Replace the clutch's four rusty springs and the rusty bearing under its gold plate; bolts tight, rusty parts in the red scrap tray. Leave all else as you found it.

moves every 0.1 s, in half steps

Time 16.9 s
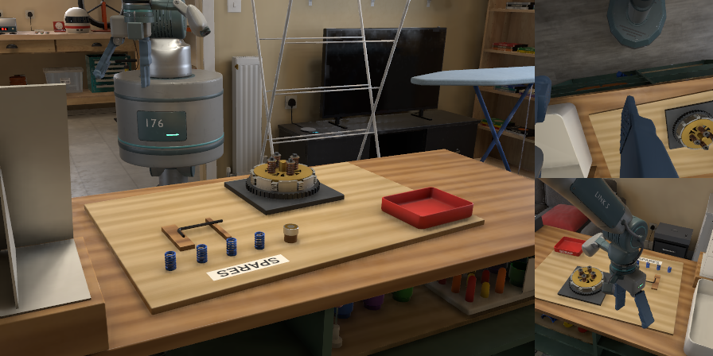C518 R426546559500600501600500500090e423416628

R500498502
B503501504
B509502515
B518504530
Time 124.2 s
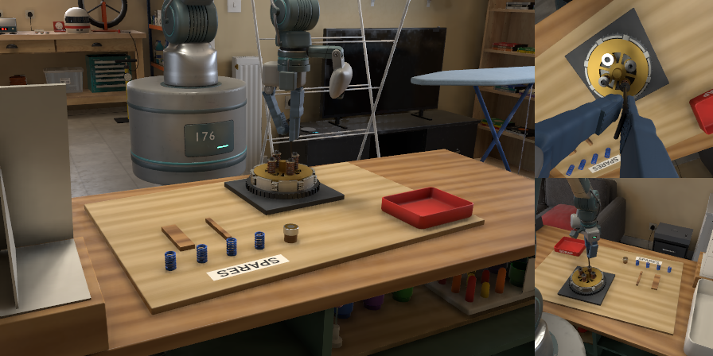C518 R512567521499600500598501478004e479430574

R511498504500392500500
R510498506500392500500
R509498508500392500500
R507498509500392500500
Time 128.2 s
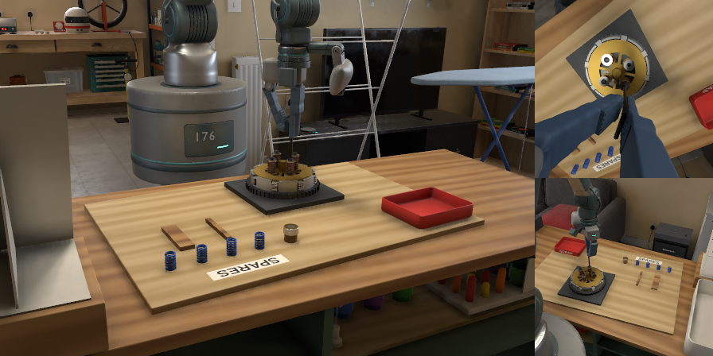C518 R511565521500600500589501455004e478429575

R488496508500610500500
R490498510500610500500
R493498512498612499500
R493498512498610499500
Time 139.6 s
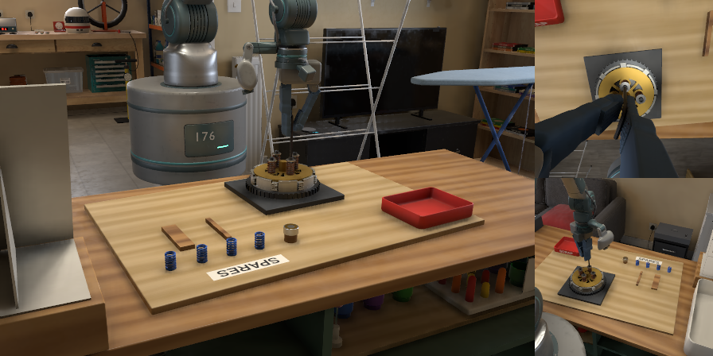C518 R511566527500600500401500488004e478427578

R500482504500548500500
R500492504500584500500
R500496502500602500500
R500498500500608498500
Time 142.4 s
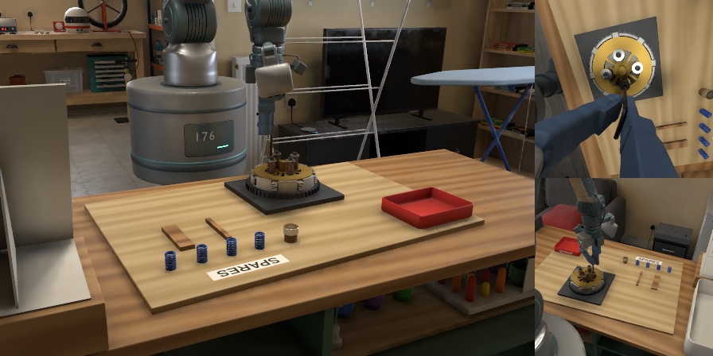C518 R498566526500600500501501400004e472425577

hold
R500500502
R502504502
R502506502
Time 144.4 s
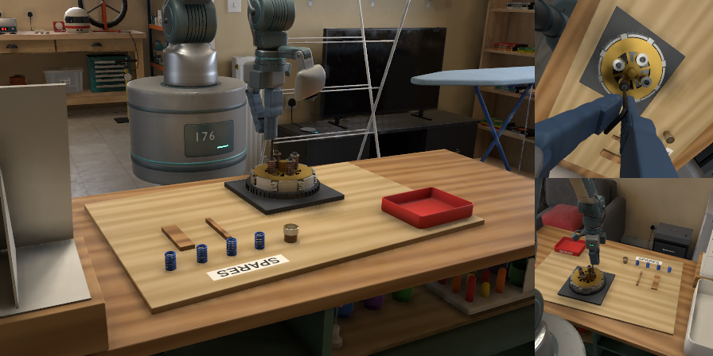C518 R500568524500600500570500428004e473427576

hold
R503498503501466501500
R506498500501434501500
R508498501501408502500
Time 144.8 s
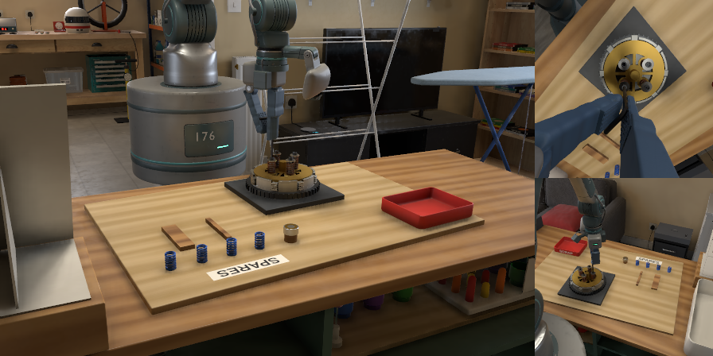C518 R501568523500600500588500453004e473427575

R511498502501392502500
R510498504501386502500
R511498506502386500500
R510498508502386500500
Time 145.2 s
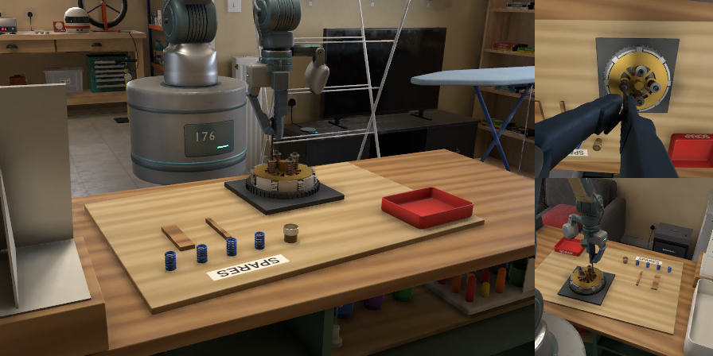C518 R503568524500600500595500532004e474427576

R508498510500384502500
R506498511499384502500
R506498512500386503500
R503498513501386502500
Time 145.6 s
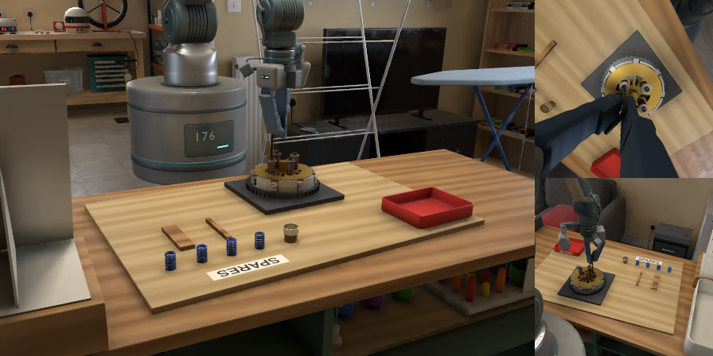C518 R505568526500600500539500592004e475427577

R500498513501384502500
R498498513501384502500
R495498512498384502500
R492498511500384500500
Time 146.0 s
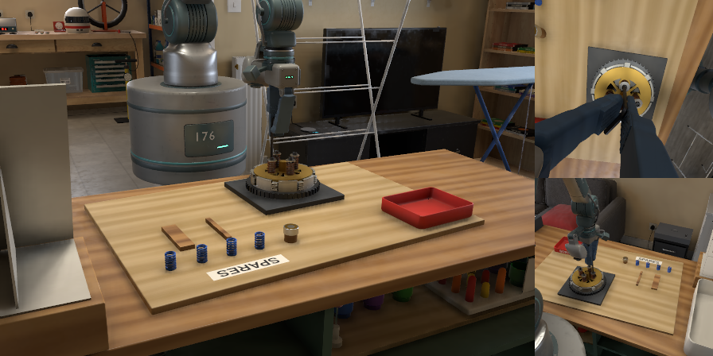C518 R504567528500600500455500589004e475426578

R492498510500386500500
R490498508499388502500
R490498507499386501500
R488498503500386500500
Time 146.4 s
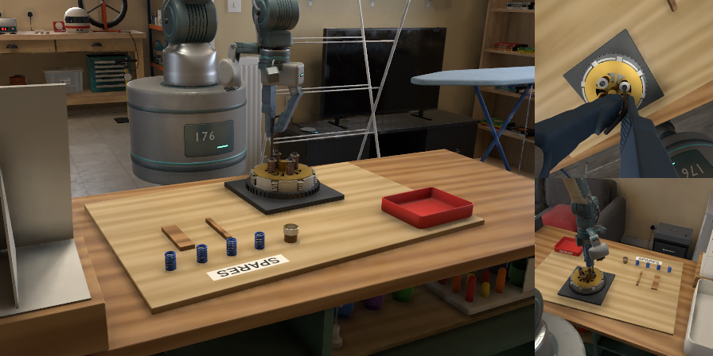C518 R502567530500600500403500526004e474426578

R488498502500392500500
R492498501500410500500
R494498500500440500500
R500498502500494498500
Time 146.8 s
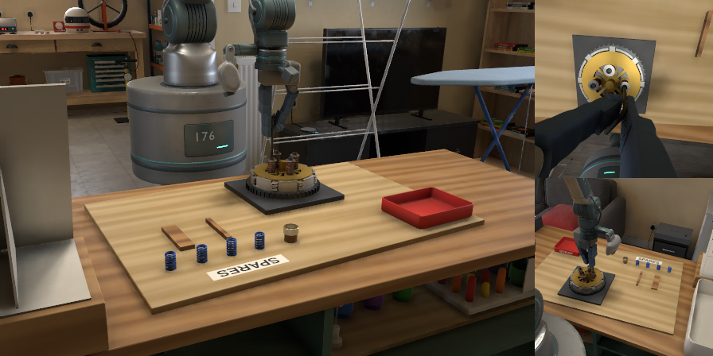C518 R500567529500600501404500472004e473425578

R505498504499542498500
R507498504498564500500
R508496503500562500500
R506490502500544498500
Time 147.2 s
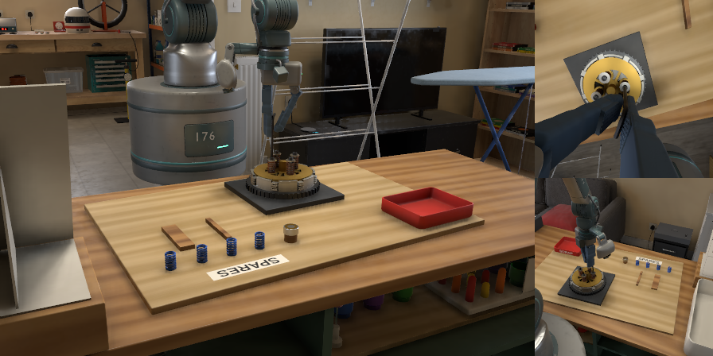C518 R502567530500600500401500515004e474425578

R502484502500534498500
R504486501500554498500
R508494500500584500500
R509498496500602500500
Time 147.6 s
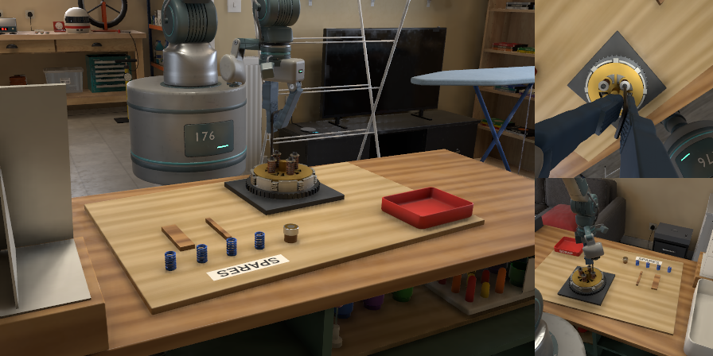C518 R503566529500600500420500560003e473425580

R510498494500608500500
R507498493501608499500
R505498493501608498500
R502498490498608499500
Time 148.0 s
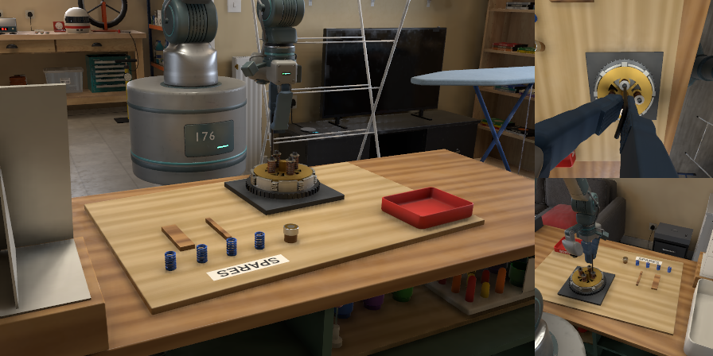C518 R505566527500600500489500599003e475426579

R500498490498608500500
R498498490500608498500
R494498491500610498500
R492498491500610500500
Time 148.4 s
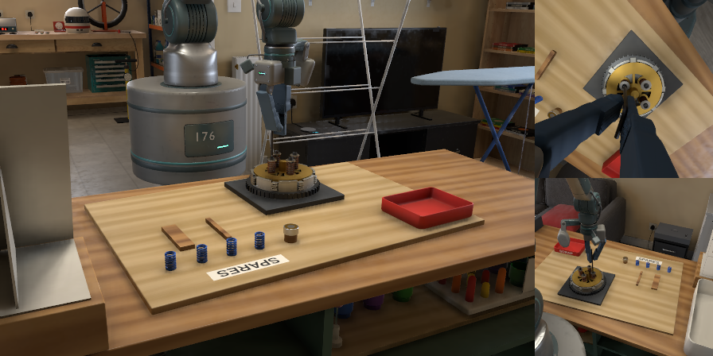C518 R504566525500600500566500575003e475426577

R491496491500608500500
R490496493499608499500
R488498497498610499500
R487498500500610500500
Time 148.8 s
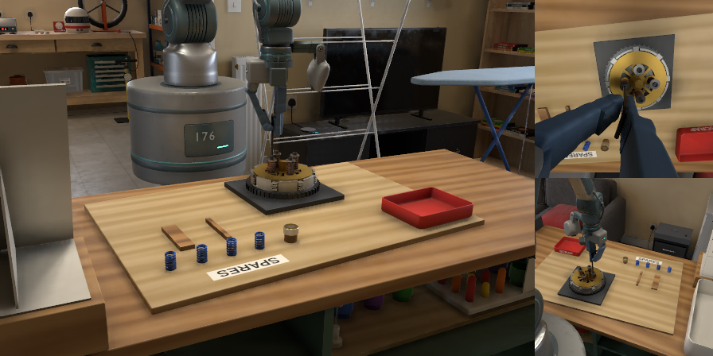C518 R502566524500600500600500502003e474427576

R488498502500608500500
R488498503500608498500
R489496505499608498500
R489496508500608500500
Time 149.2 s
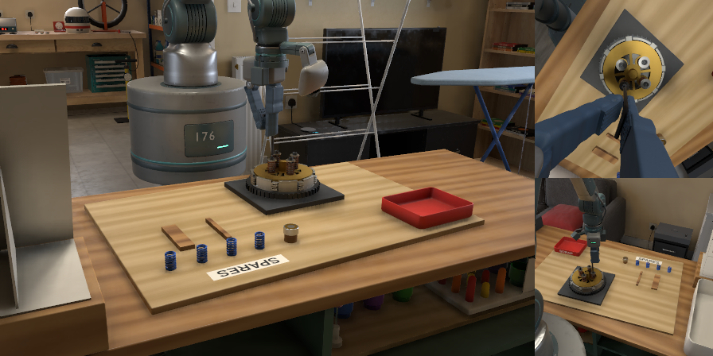C518 R500565524500600500570500428003e472426576

R490498510498610501500
R493498512500610500500
R496498513500608500500
R496498514500608500500
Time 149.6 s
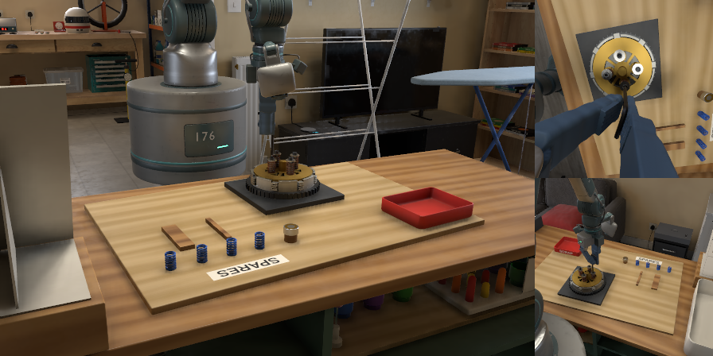C518 R499566526500600501495501400003e472425578

R499498514500604500500
R502498512500586500500
R503498508500564500500
R500496504500534500500
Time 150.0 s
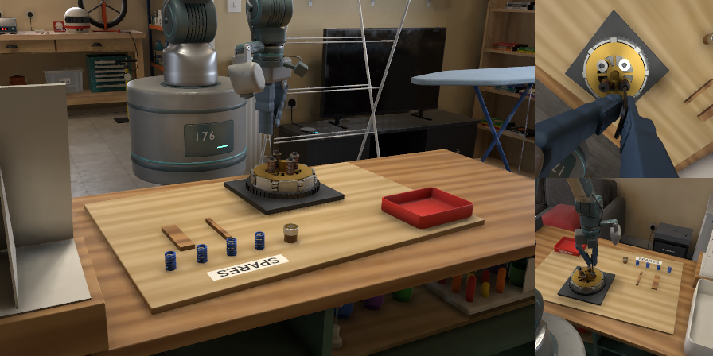C518 R499566528500600501441501420003e472425578

R499496503
R500498503500502500500
hold
hold
R498500501
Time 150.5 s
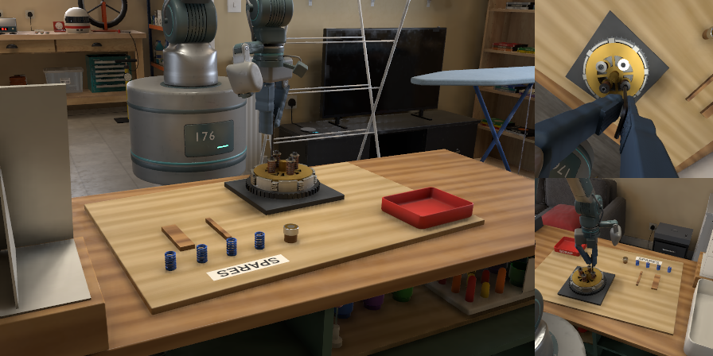C518 R499566528500600501439501421003e472425579

R498502501
R498506501
R498508501
R500506503
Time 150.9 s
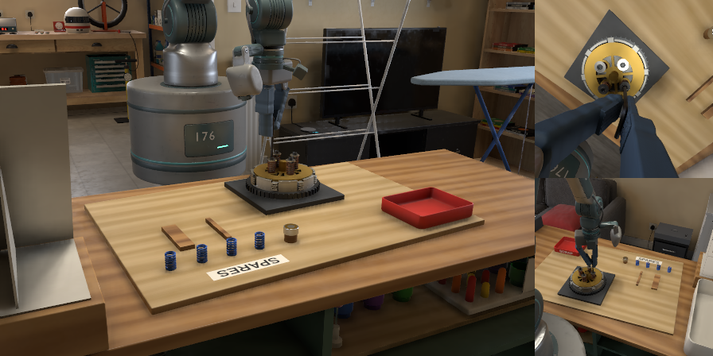C518 R499567528500600501439501421003e472425578

R500502503
hold
hold
R497500500500474500500
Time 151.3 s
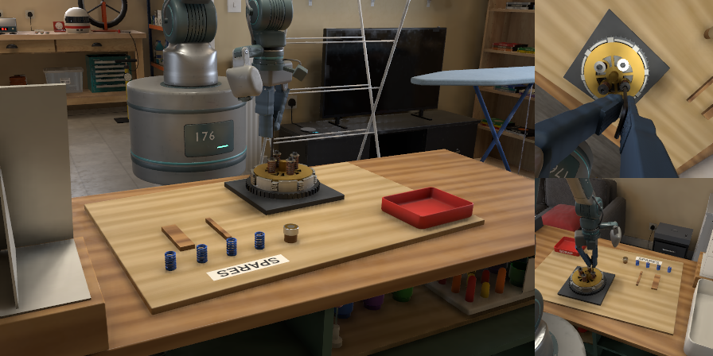C518 R499567528500600501439500421003e472426577

R498498497500444500500
R497498492500418500500
R500498491500400500500
R502498491500394500500
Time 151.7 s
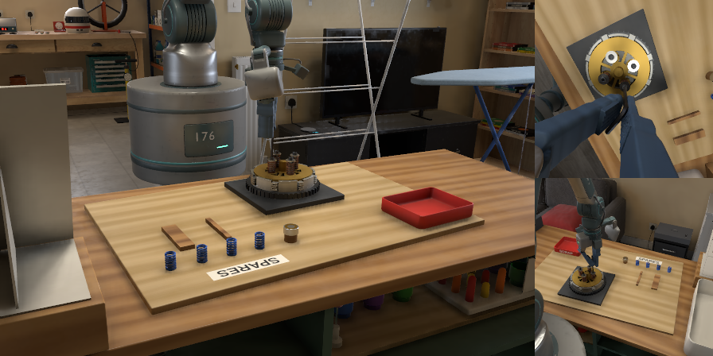C518 R498567526499600501491501400004e472426576

R503498492500394500500
R507498493500392498500
R508498494501390498500
R509498496500390500500
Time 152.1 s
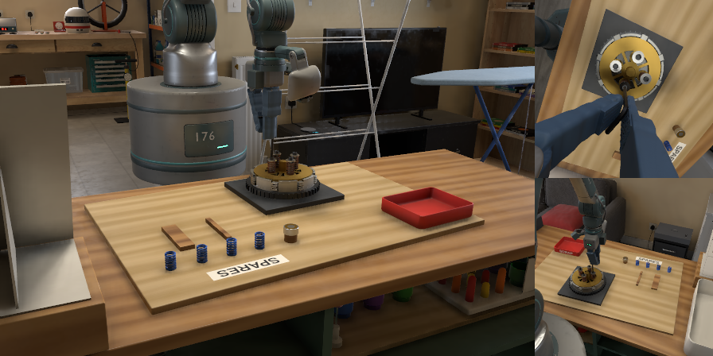C518 R499567524499600500566501425004e473427576

R511498496500392500500
R512498499500394500500
R512498501500394500500
R511498503500394500500
